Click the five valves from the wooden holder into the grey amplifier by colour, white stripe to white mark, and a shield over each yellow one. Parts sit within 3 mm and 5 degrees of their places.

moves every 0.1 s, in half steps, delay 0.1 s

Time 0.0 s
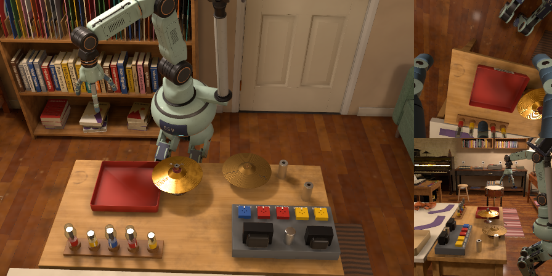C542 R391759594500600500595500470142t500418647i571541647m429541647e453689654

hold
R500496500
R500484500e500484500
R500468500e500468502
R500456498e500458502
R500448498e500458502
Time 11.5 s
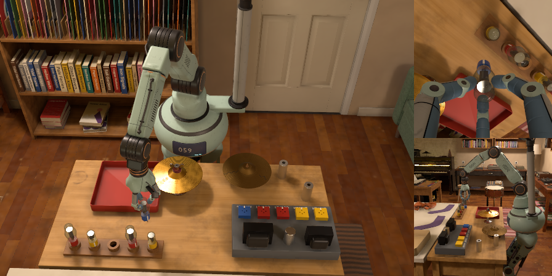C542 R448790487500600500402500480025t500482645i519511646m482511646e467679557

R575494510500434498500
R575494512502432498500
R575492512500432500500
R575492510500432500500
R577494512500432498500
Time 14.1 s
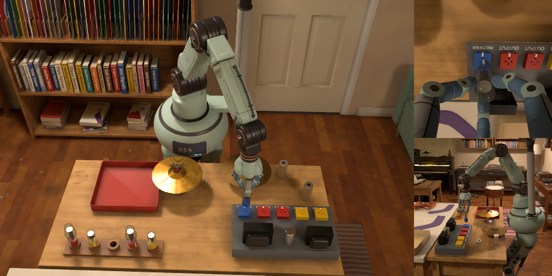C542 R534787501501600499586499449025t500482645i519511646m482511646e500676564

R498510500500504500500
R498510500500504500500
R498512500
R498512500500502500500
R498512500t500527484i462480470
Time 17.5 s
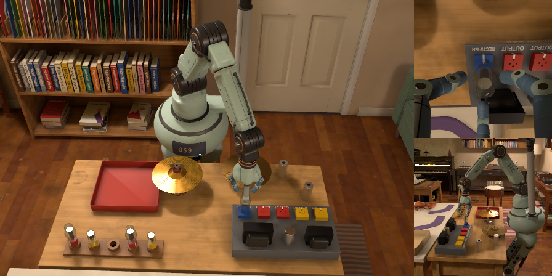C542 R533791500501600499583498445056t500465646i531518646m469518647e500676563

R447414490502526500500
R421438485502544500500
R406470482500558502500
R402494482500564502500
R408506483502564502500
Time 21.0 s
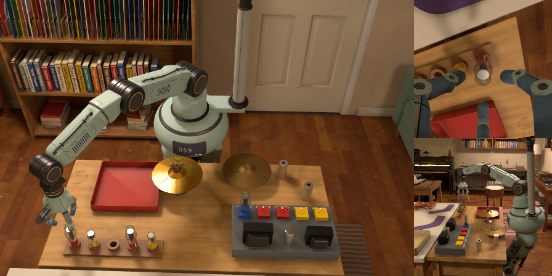C542 R381797472501600500437501578056t500464647i531518647m469518647e431720541

R502534498500520500500t500512500i489493500m511494500
R502542500500522500500t500512500i489493500m511494500
R500540500500520500500t500512500i489494500m511493500
R500530500500514500500t500505500i494497499m505497500
R500520498500508500500t500502500i498499499
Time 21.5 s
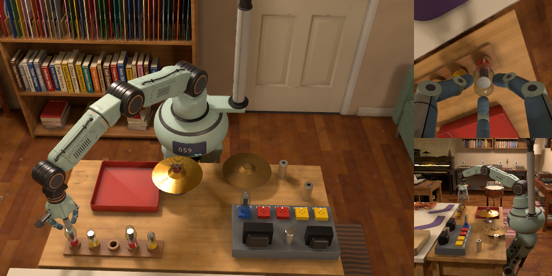C542 R381806472501600500451501587028t500479647i519511648m480512647e430723540

R500512500t500510495i485491492m515491492
R500508500t500521489i473484483m527484482
Rt500527484i467481475m534480474
Rt500528483i465480472m536479472
Rt500529482i464479471m536478471
R500500500
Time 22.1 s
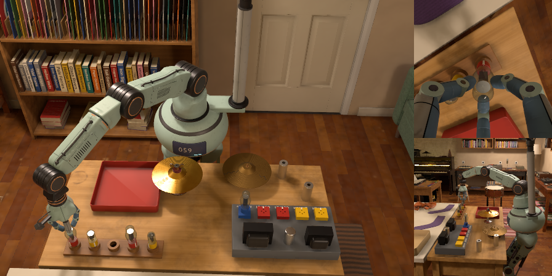C542 R381808472501600500453501588025t500480646i517510646m482512646e430724540

R500482500
R504456501500498500500
R517426507500492500500
R538408517500482500500
R569426533500466500500
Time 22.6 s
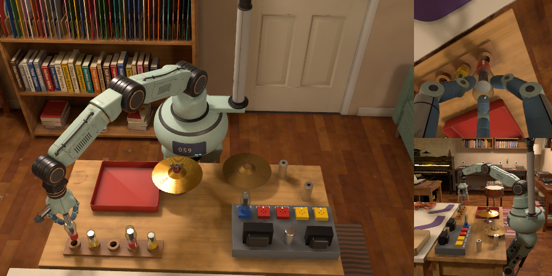C542 R384796473501600500449501586025t500480646i517510646m482512646e432718542

R595454546500452500500
R605476550500442500500
R607490546502434500500
R609498539502432498500
R608498532502434498500
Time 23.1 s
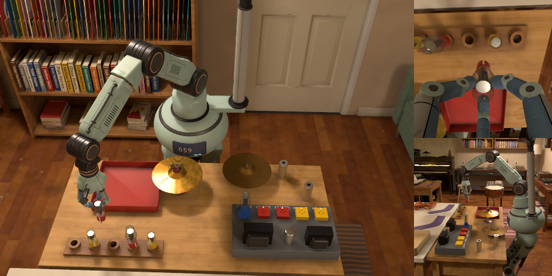C542 R413787486500600500410500544025t500480646i517510646m482511646e452687554

R606496530500434498500
R609498528500432498500
R611498525502432498500
R610498522502432498500
R607498524500434498500
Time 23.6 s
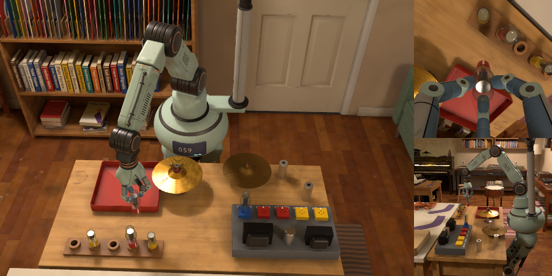C542 R440787493500600500401500487025t500480646i517510646m482511646e464678560

R607498524500434498500
R609496524500432498500
R611498525500432498500
R612498523500432500500
R612498523500432500500
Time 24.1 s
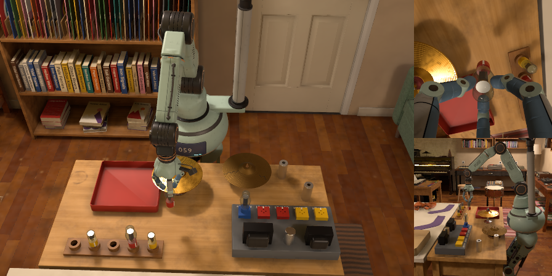C542 R473786500499600500433499426025t500480646i517510646m482511646e478671569

R609498524500434498500
R607498524500434498500
R612498523502432498500
R612498523502434498500
R610498522500434498500
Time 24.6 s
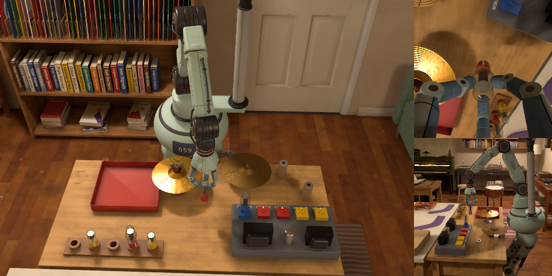C542 R500786506499600500484500401025t500480646i517510646m482512646e486669572

R609496524500432498500
R612496521500432498500
R611498515500434498500
R613500507500434498500
R613500496500434498500
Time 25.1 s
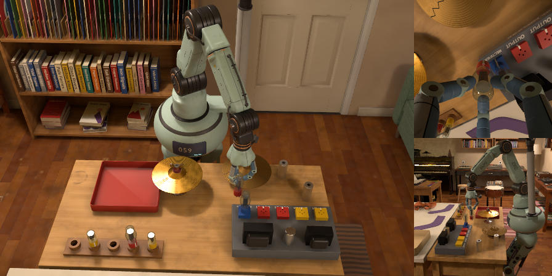C542 R534785512499600499552500415025t500480646i517510646m482512646e498671572

R614500478502438498500
R615502462502444498500
R611506451500458498500
R595512448498472498500
R564522463498486498500
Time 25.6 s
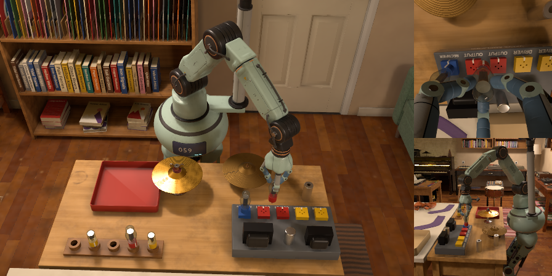C542 R564786502500600500584500446025t500480646i517510646m482511646e515683561

R535528478
R514518490i465479472m536477470
hold
R498500500
hold
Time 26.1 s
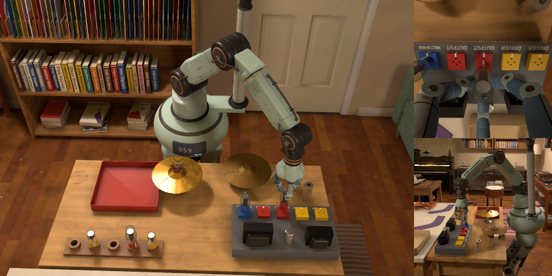C542 R568790499500600499585499448025t500480646i517510646m481511646e518688558

hold
hold
R502502500500498500500
R504506503502496500500
R504510503
R502512500
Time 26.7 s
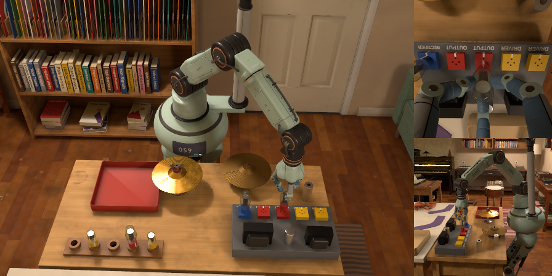C542 R569791499500600500586500449025t500480646i517510646m481511646e519688557

R500512500
R498510500
R500510500
R500510500
R500512500
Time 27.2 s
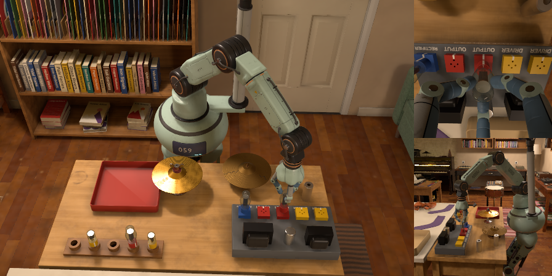C542 R569794499500600500586500449025t500480646i517510646m481511646e519689557

R500516500
R500518500
R500516500
R500520502
R500524500
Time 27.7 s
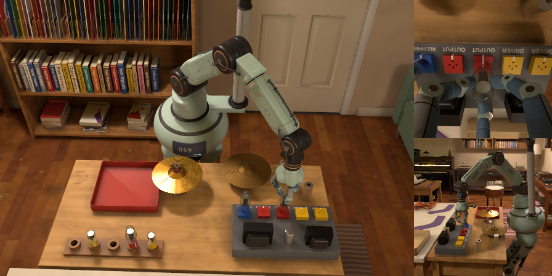C542 R569795499501600500586499449025t500481645i517510646m481511646e520690556

R500526500i464479471m536479472
R500524500
R500528500
R500532500
R500502498
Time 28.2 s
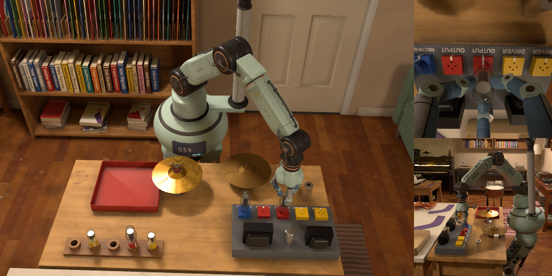C542 R569797499501600499586499449025t500480645i517511646m482512646e520691556

hold
hold
hold
R500504500
hold
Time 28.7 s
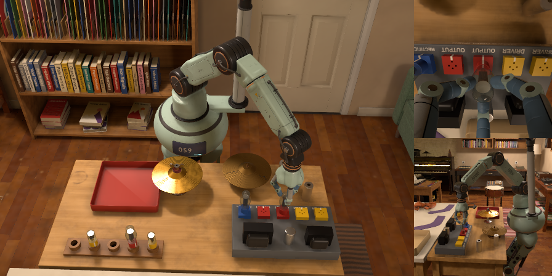C542 R569796499500600500586500449025t500480645i517510646m482511646e520691556

R500502502t500515493i480488489m520488489
Rt500501500i499500500m501500500
Rt500498500i502501500m499501500
R500500500t500496500i503502500m497502500
R500498500t500489500i510505500m492505500
R500494500t500485501i514507500m488506500
R500478500t500490501i510505500m491504500
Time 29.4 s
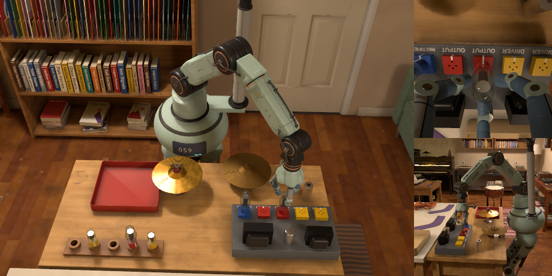C542 R569796499500600500586500449047t500468646i527516646m473516647e520690556

R498454500i504503500m496502500
R486432497500504500500
R463416493500514500500
R434426486500530500500
R404452478502548500500
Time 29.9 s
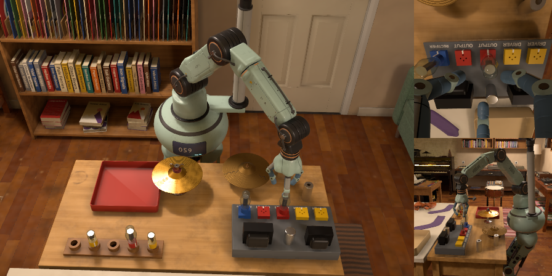C542 R563780498501600500582499443056t500464647i531518646m469518647e515684560

R387484475502558502500
R383504474500562502500
R382514476500564502500
R384516477500564500500
R383516474500564500500
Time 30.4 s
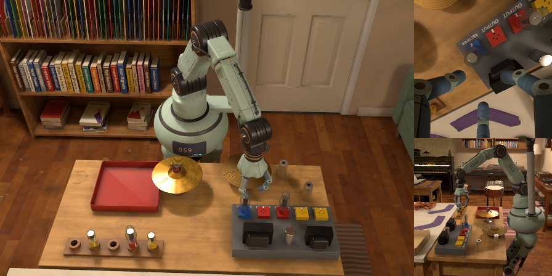C542 R530779491501600500533500406056t500464647i531518646m469518647e498677562

R383518474500562502500
R382518476500564502500
R384516477500564502500
R382516476500564502500
R381518474502564502500
